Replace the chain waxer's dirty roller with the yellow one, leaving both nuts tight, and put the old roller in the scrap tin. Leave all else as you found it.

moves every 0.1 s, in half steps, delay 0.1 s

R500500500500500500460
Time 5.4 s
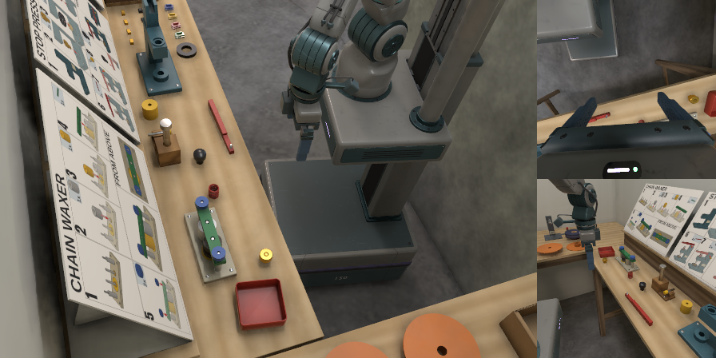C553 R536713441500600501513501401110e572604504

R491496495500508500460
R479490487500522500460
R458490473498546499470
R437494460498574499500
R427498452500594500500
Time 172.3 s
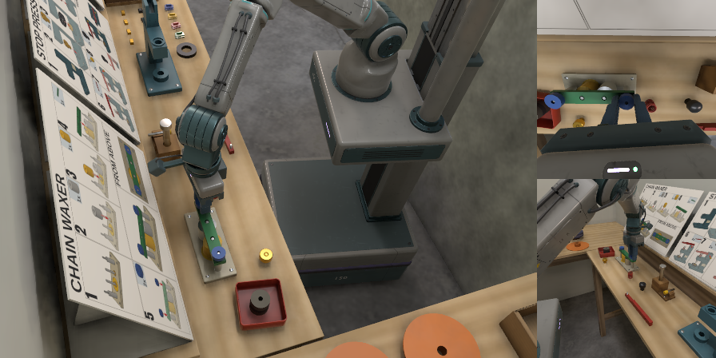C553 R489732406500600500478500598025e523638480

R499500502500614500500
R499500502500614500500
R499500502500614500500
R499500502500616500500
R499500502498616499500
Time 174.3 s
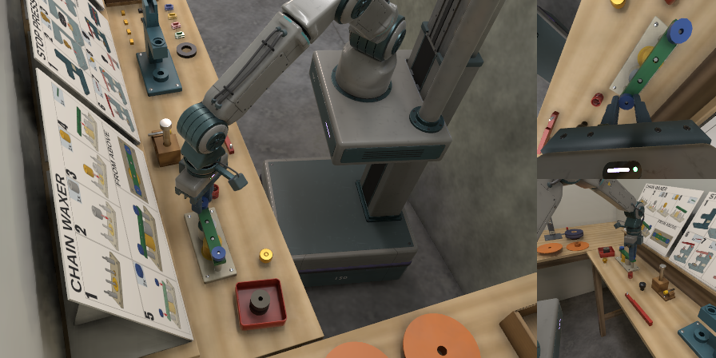C553 R488732407500600500430500428025e548634458

R501500502501614498500
R501500502501612498500
R501500502501606498500e525512474
R501500502501588498500
R501502502501570498500
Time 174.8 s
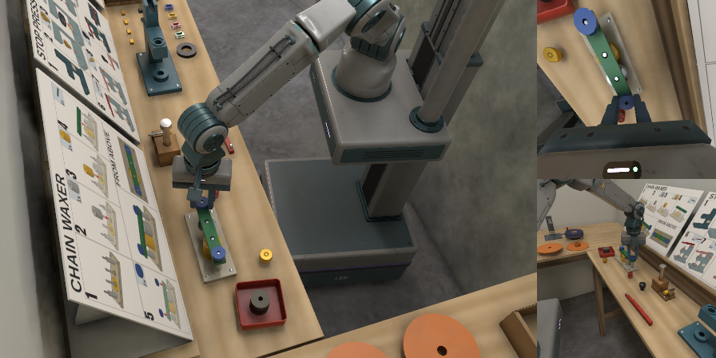C553 R488732407500600500400500509025e553635454

R501502502501562498500
R499502502501562498500
R499502502501562498500
R499502502500558500500
R499502502500538500500
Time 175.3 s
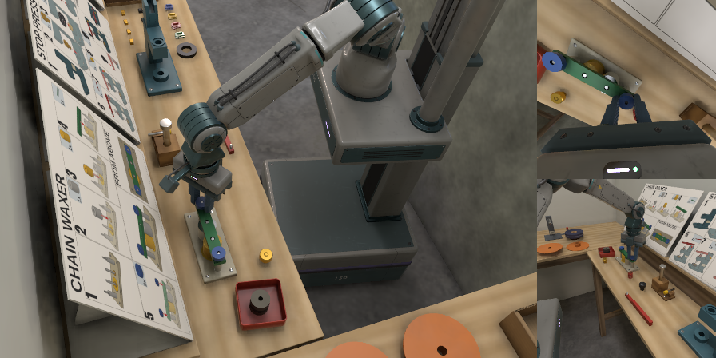C553 R488732407500600500423500564025e557638450

R499502502500518500500
hold
hold
R500502500500504500515
hold
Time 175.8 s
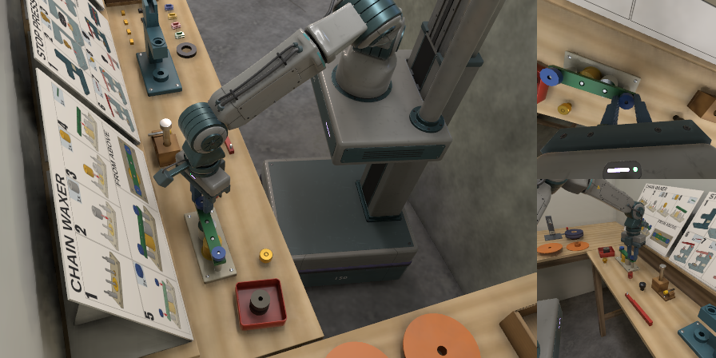C553 R488732407500600500431500572025e557638450

R500500500
hold
hold
hold
R500482500
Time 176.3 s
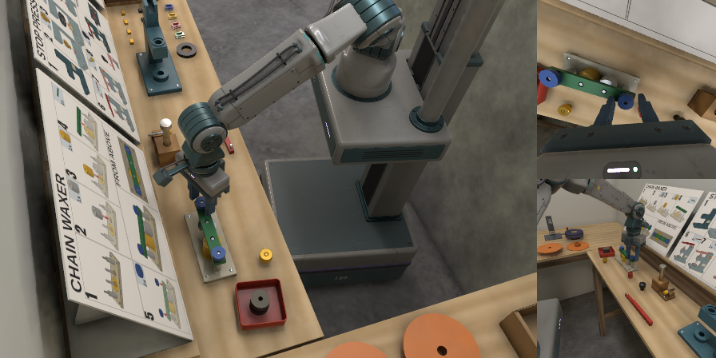C553 R488732407500600500432500573040e557638449

R500462500500498500540
R501444502500486500540
R505436506500470500540
R510432509500452500530
R518436518500440500500
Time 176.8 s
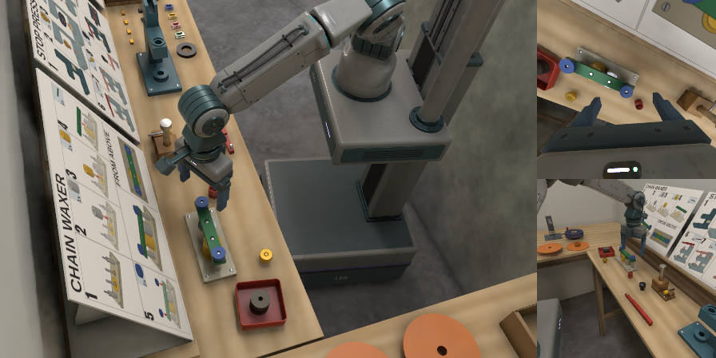C553 R489720408500600500422500563107e558633453

R526448525500436500500
R534458531500434500500
R541472538502436501500
R546482541502442501500
R539492535500456500500
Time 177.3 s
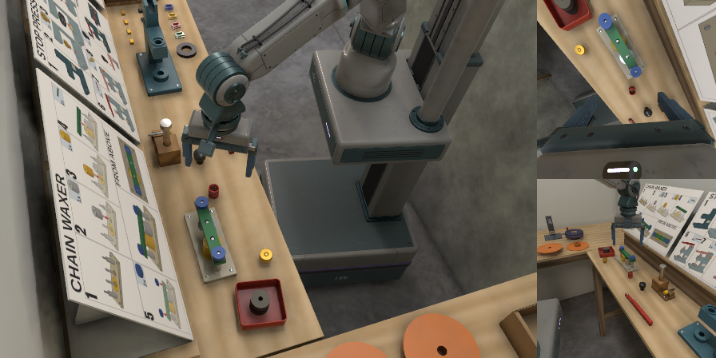C553 R497709415500600500400500510110e563622464

R529496528500472500500
R514500515500488500500
R507500504
hold
hold
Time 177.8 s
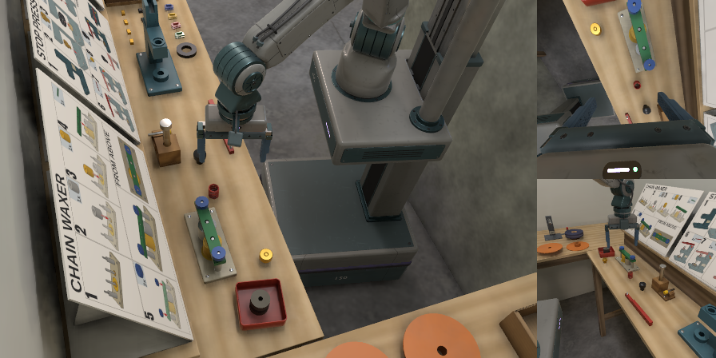C553 R503708420500600500400500492110e566617471

hold
hold
hold
hold
hold
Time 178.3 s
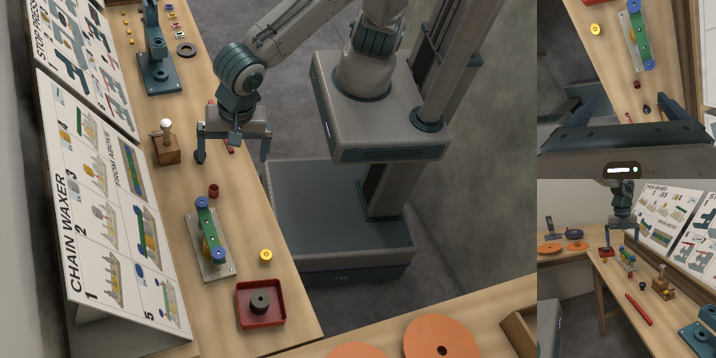C553 R503708420500600500400500492110e566617471

hold
hold
hold
hold
hold
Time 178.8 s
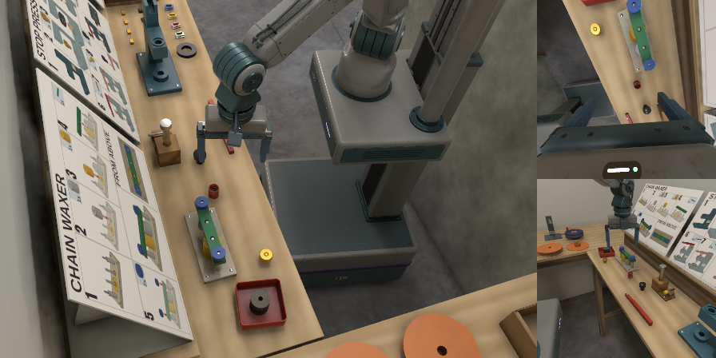C553 R503708420500600500400500492110e566617471

done
